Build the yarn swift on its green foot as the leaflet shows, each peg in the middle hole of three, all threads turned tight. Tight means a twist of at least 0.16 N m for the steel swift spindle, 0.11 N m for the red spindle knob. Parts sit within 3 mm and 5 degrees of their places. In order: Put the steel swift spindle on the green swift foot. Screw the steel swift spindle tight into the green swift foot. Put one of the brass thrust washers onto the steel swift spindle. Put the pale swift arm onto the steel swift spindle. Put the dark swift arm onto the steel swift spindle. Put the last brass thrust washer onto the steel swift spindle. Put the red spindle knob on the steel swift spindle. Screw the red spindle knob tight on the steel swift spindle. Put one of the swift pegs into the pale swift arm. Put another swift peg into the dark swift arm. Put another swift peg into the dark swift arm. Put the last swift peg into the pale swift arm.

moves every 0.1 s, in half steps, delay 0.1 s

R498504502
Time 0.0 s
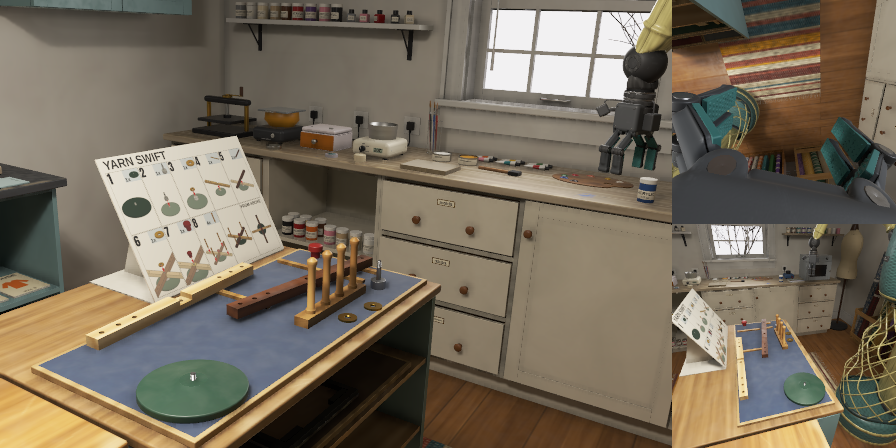C516 R661566605500600500583500555112e683402561

B500500503
B501500512
B503500525
B504500536
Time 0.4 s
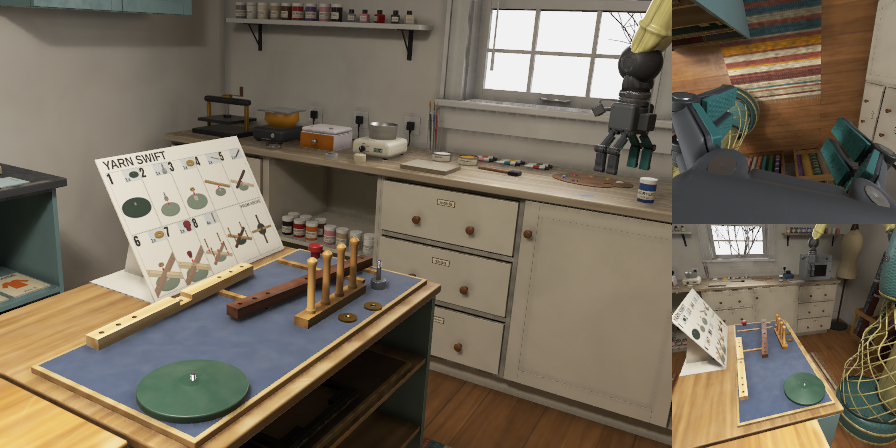C516 R656566605499600500582500557112e681402562

R492504504 B504500546
B505500556
R496502502 B506500564
B507500570
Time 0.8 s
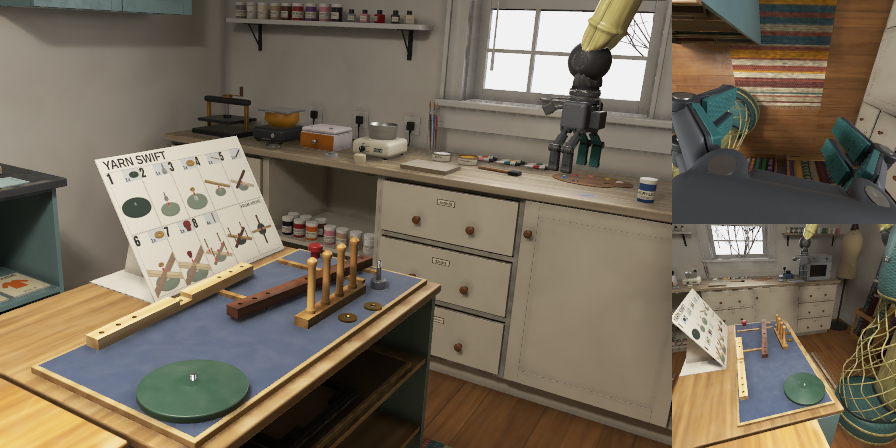C516 R627566605500600500572500569112e661402566

R496504502 B507500574
B507500576
B508500576
B508500573
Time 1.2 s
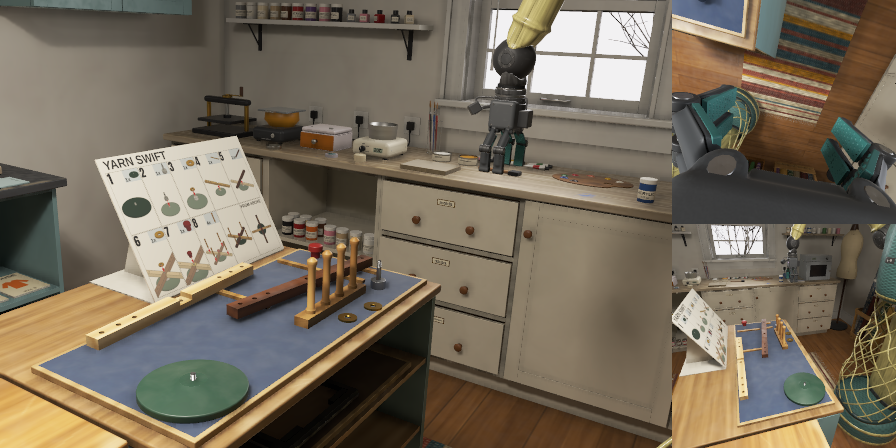C516 R585566597500600500555500584112e627402566

B507500569
B506500564
B506500558
B505500548
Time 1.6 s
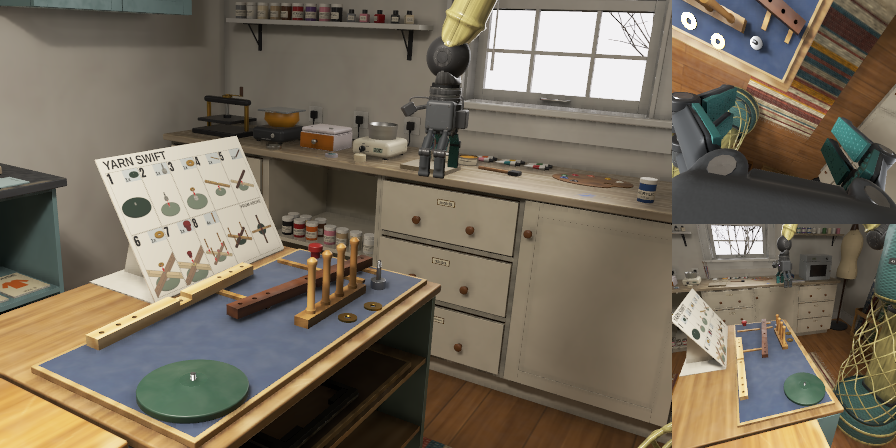C516 R550566581500600500537500593112e597402559

R498504502 B504500535
R500502504 B503500523
B501500511
R504502506
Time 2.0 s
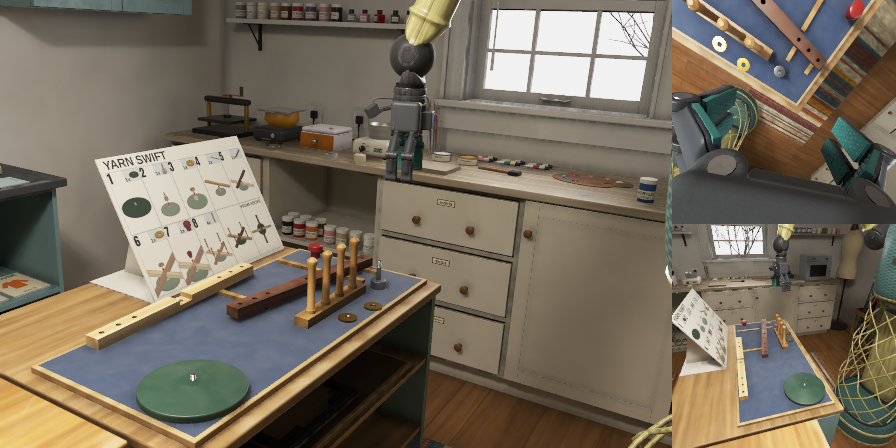C516 R534566571500600500527500596112e580402553

R506504506
hold
hold
hold
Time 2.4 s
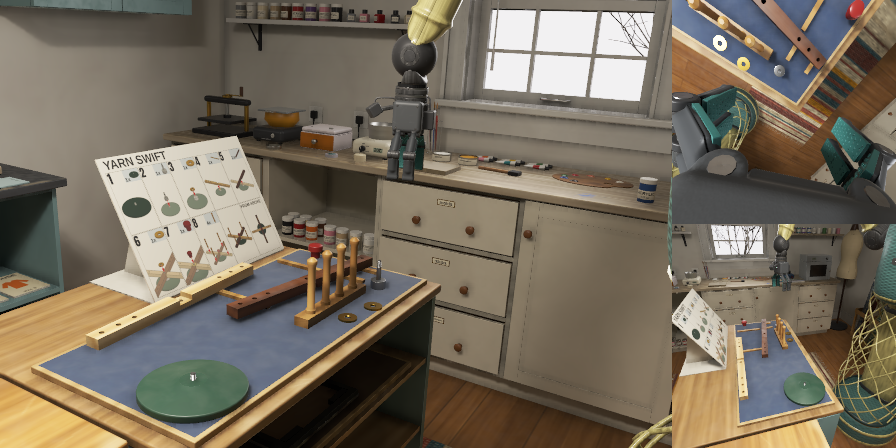C516 R535566572500600500527500596112e580402553

hold
hold
hold
hold
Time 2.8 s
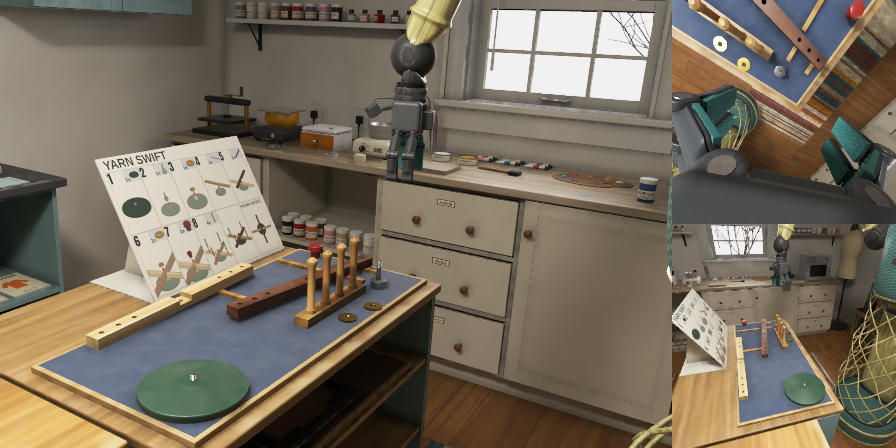C516 R535566571500600500527500596112e580402553

R494510500500494500500
R488518497500484500460
R480544495500472500460
R472572494500460500460
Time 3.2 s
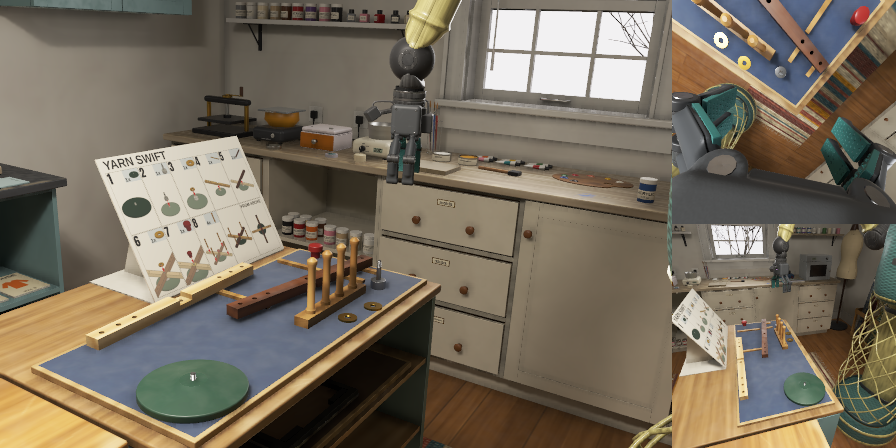C516 R534569571500600500519500598109e579403554

R470596494500452500460
R466604494500448500466
R472600492500454500500
R478586493500466500500
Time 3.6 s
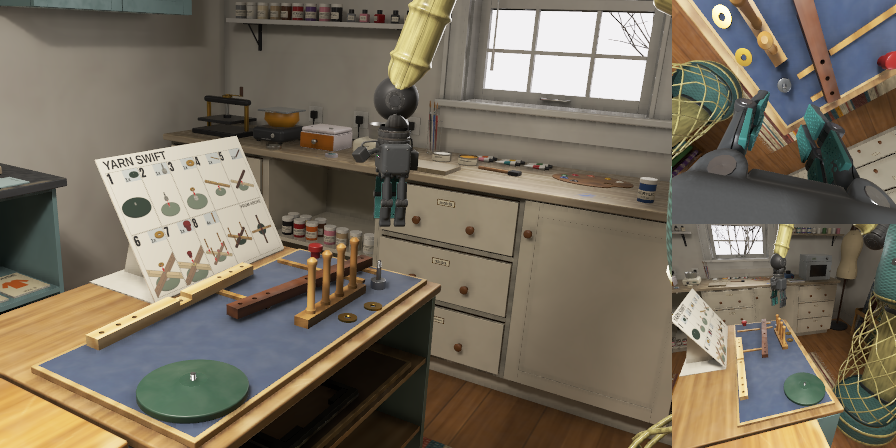C516 R527589570501600500482500598042e567419561

R486566495500476502500
R490548499500486502500
R494528502
hold
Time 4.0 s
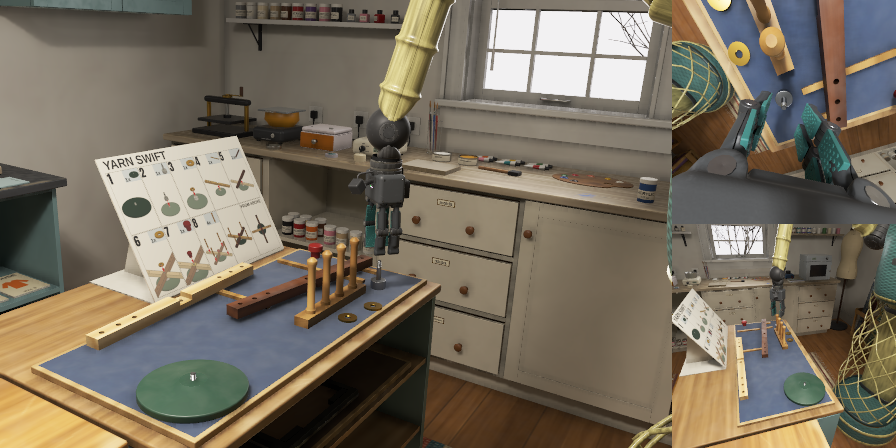C516 R525602569500600500467501594042e559431564

R498504500
hold
hold
hold
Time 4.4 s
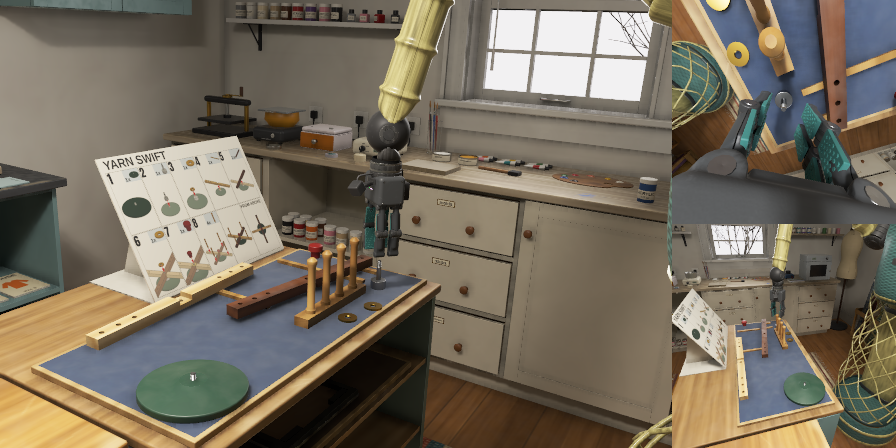C516 R525602569500600500467500595042e558432564

hold
hold
R496506502
R496508502
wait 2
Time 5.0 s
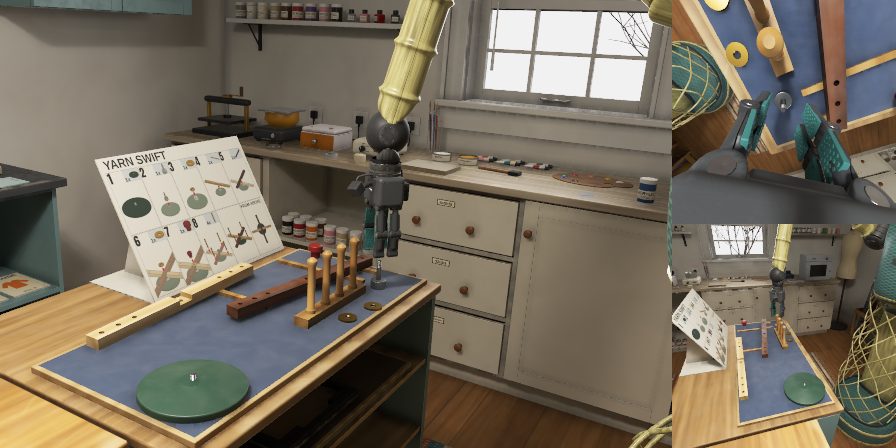C516 R524603569500600500468500595042e558433564

hold
R498516500
R498530498
R498542500
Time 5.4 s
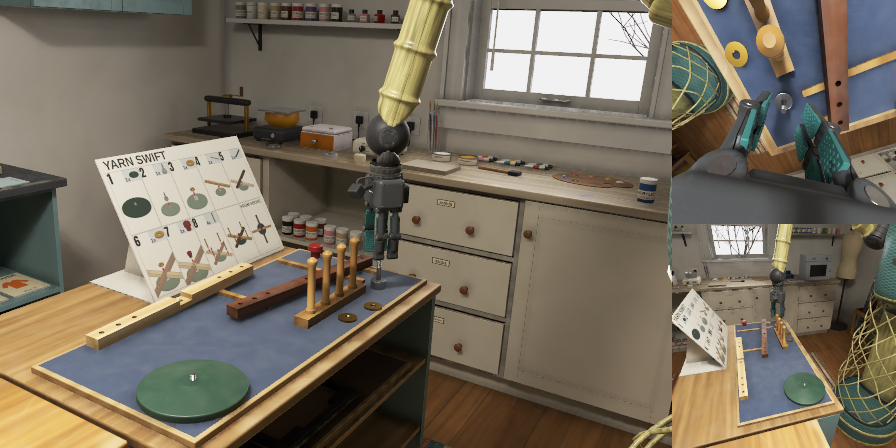C516 R525605568500600500468500595042e557434564

R498548502
R498552502
R498550500
R498540500
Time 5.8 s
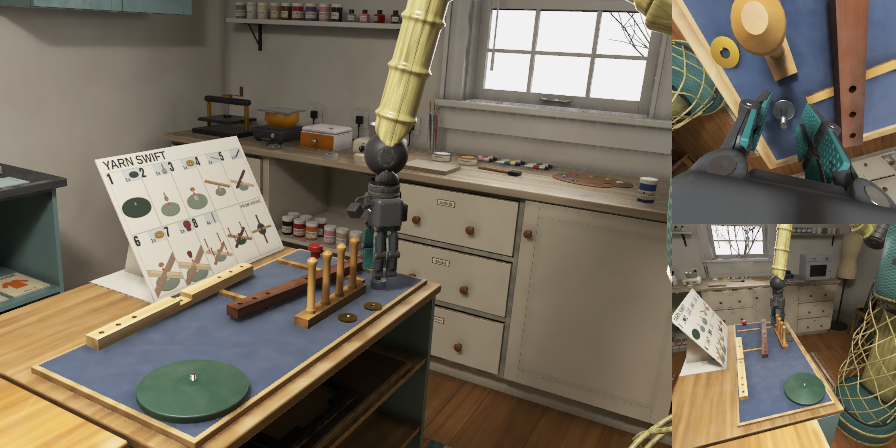C516 R525615568500600500468501595042e553441564

R496528502
hold
R500506502
R500504502500500500481
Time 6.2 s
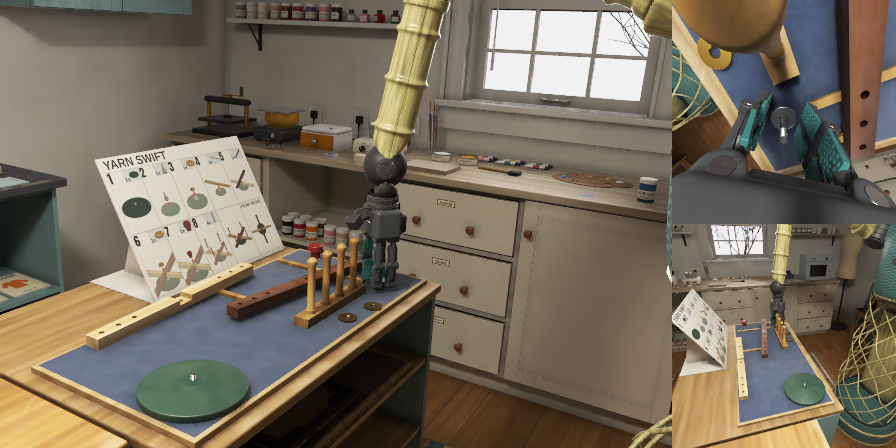C516 R524619568500600500468500595042e550447564

hold
hold
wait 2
R496502500500500500492
hold
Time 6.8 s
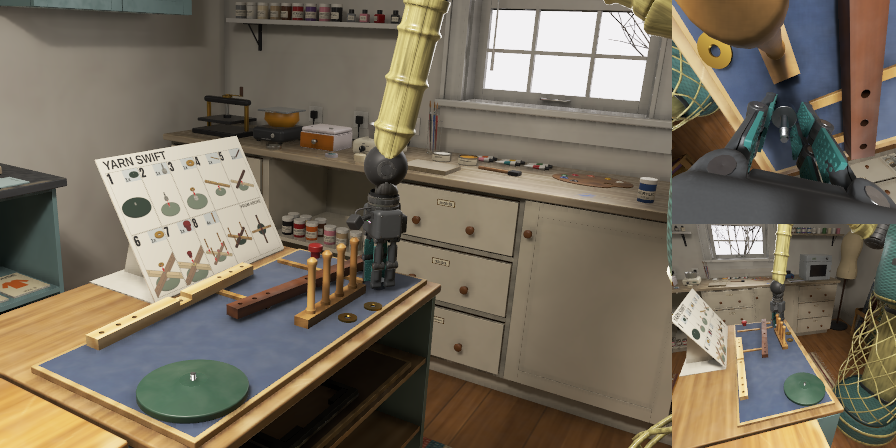C516 R525619568500600500468500595030e550447564

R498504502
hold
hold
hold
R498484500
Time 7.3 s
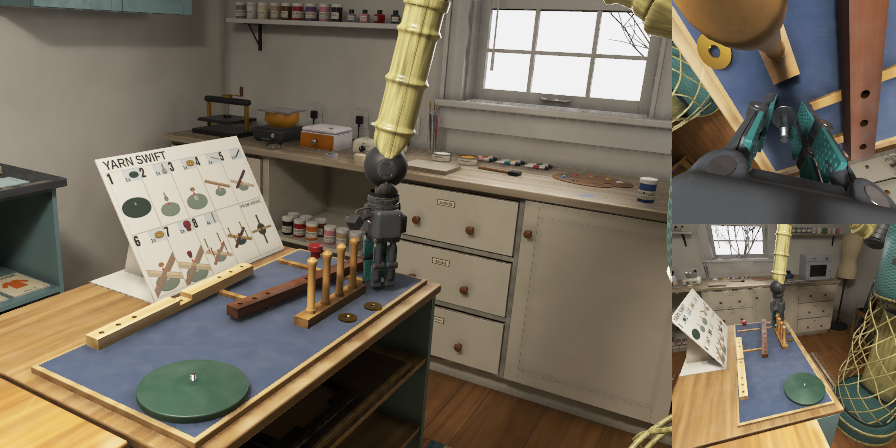C516 R525619568500600500468500595030e550447564

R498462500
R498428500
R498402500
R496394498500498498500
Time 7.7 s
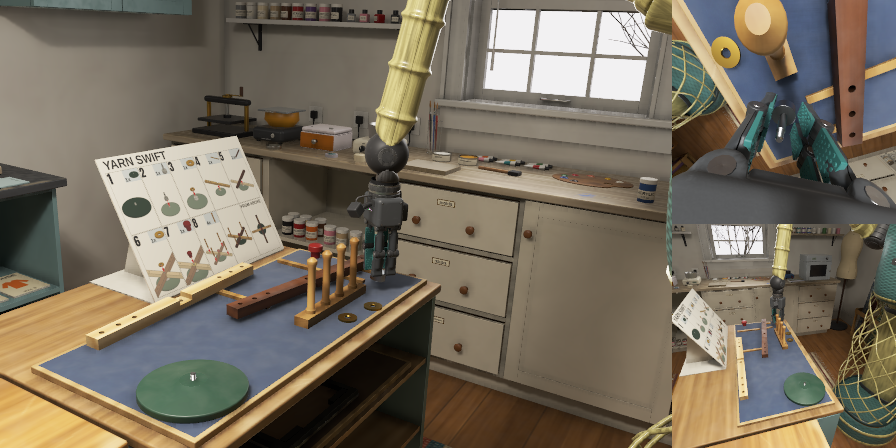C516 R524610568500600500468500595031e554438563

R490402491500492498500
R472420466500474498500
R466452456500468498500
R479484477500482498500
